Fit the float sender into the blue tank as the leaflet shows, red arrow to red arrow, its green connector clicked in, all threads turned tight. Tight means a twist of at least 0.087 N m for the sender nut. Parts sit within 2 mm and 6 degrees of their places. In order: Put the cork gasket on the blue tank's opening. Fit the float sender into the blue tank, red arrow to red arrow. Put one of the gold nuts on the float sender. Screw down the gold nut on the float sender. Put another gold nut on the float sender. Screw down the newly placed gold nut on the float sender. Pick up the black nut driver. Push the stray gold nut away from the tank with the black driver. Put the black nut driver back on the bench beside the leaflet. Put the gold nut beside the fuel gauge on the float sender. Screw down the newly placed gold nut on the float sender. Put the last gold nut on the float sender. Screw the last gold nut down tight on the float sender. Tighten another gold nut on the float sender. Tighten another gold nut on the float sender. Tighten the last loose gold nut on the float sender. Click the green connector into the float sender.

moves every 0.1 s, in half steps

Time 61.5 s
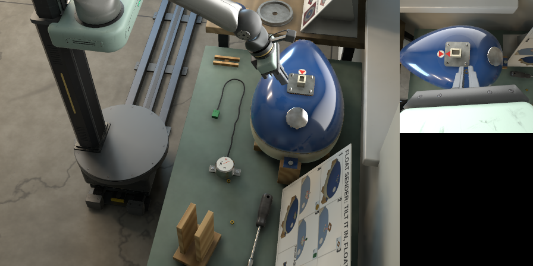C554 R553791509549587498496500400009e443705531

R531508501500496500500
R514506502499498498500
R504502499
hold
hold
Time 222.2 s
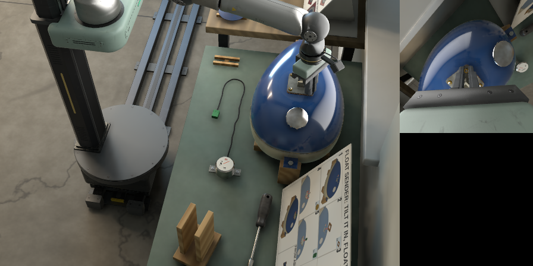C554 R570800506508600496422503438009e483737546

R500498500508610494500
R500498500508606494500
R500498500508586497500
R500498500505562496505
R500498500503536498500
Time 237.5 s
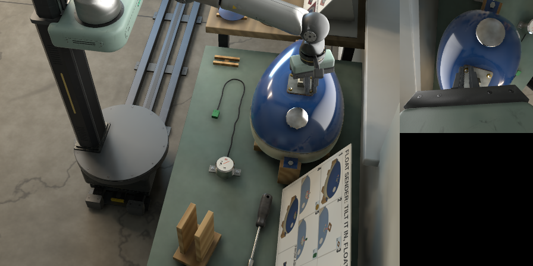C554 R570800506508600495400508496009e483735547

R500498500506562498505
R500498500503536498500
R500498500502508499500
R500500500498466501500e494506492
R500502500492428503500
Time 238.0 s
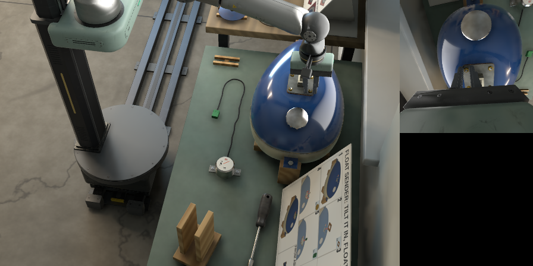C554 R570800506508600496401509515014e483736547

R500500500491408505500
R500500500491400505500
R500502500494398505500
R499500498494398505500
R501502502491398505500
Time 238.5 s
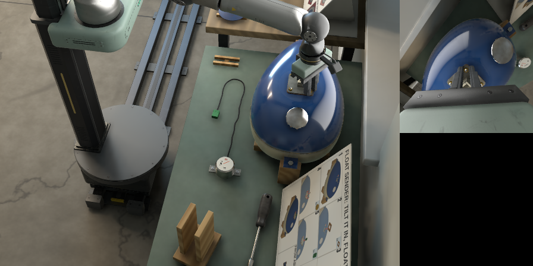C554 R569800506508600496430503428014e483737546

R500500500491400505500
R500498500492406503500
R502502499492418503500
R500500500495442504500
R500500500497466502494
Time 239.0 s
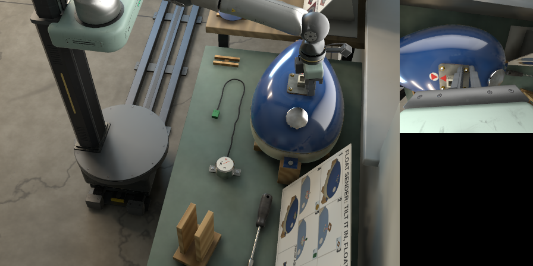C554 R570800506508600495503495400014e482737545

R500500500500490500500
R499500498502514499500
R500500500503550498500
R500500500506582498497e497502500
R500500500509600495500
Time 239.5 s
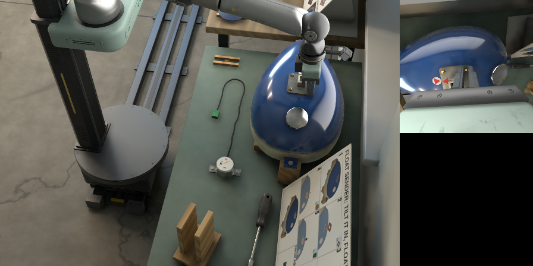C554 R570800506508600495473498404009e482737545

R500500500509608495500
R500500500509610495500
R500500500508610494500
R500500500508610494500
R500498500509606495500
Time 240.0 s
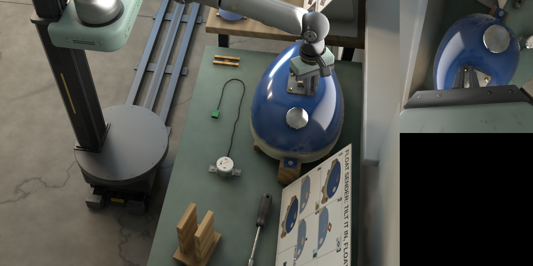C554 R570800506508600495403507476009e483736547

R500498500509588495500
R500498500505562496505
R500498500503534498500
R501500502502508499500
R500500500496466501500
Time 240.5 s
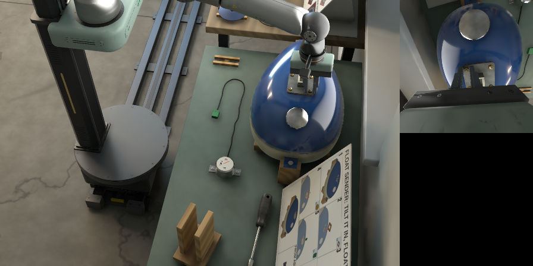C554 R570800506508600496404509525014e483735548

R500500500492428503500
R500500500494408505500
R499502498494400505500
R500502500492400503500e494506489
R500500500491398505500
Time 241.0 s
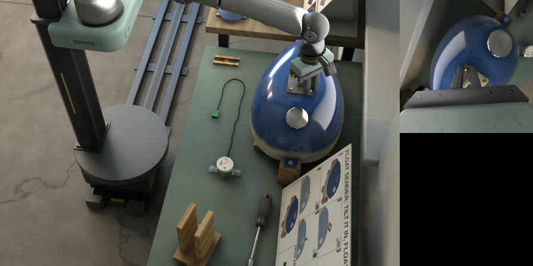C554 R570800506508600496417505444014e482736546

R500500500491398505500
R500500500491400505500
R499500498491406505500
R501500502494418505500
R500500500495440504500
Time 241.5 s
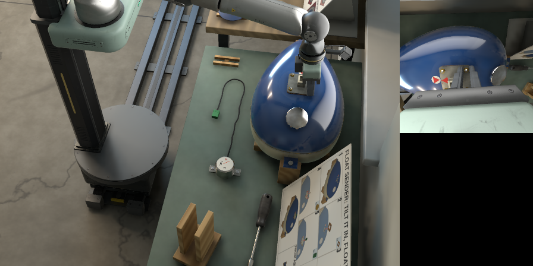C554 R570800506508600495494496400014e482737545

R500500500498466501494
R500500500500492500500
R500500500502516499500
R500500500503550498500
R500500500506580498497
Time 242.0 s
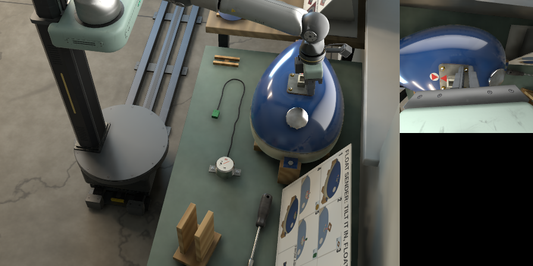C554 R570800506508600495490496401010e482737545

R500500500508598497500
R500500500508608494500e500496497
R500500500508610494500
R500500500511610494500
R500500500511612494500
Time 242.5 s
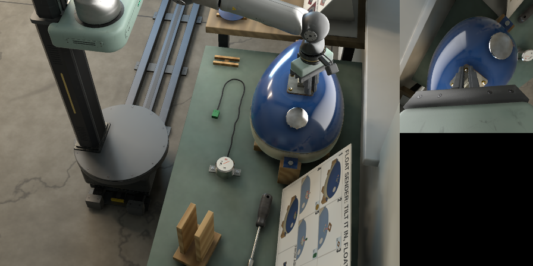C554 R570800506508600495411505456009e483736546

R500500500509608495500
R500500500506586495500
R500500500505560496500
R500500500503532498500
hold
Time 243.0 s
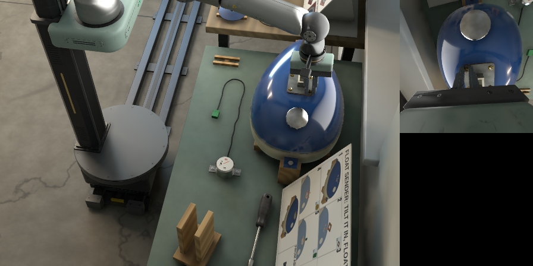C554 R569800506508600495403509524009e483735548

hold
R500500500500502500505
R500500500500498500500
R500500500497466502500
R500500500494428502500
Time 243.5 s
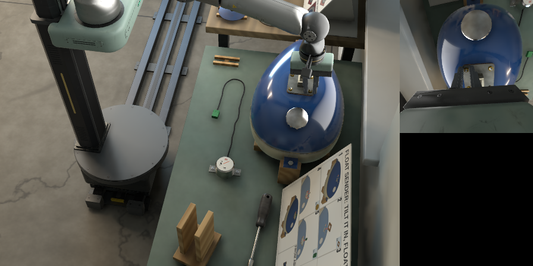C554 R569800506508600495401509515014e483736548

R500500500492408503500
R499500498491402505500
R502502499492400506500
R500500500492398506500e498512491
R501500502491398505500
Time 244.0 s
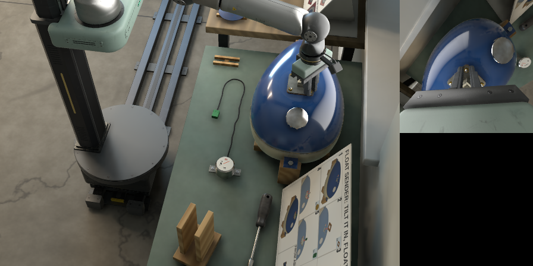C554 R570800506508600495430502429014e483737546

R500500500492400503500
R500500500494406505500
R499500498492418503500
R500500500494440502500
R500498500497464502494
